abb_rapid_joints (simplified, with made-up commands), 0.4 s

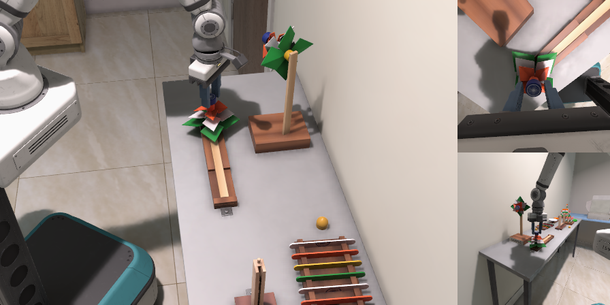R joints 54 35 120 1 25 37, 332 -366 118, 1 0 -100, -100 3 -1, 36. Torso joints 540. Base. Camera -632 -935 1037, 63 34 -70, 48 -88 0
MoveAbsJ [53.5,34.6,119.6,1.0,25.2,37.4], v10, fine, tool0;
g_MoveTo 36.4;
Set_torso [540.0];
Set_base [0.0,0.0,0.0];

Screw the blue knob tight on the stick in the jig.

MoveAbsJ [53.3,34.4,119.8,-0.1,25.1,-11.9], v20, fine, tool0;
Set_base [0.1,0.0,0.0];
